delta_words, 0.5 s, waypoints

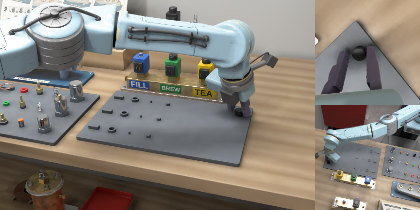R 183 469 809, 27 93 26, 70 0 -72, 31. Camera 496, -1 49 87, 100 3 0

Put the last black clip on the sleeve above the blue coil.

R left 2 away 1 close 17
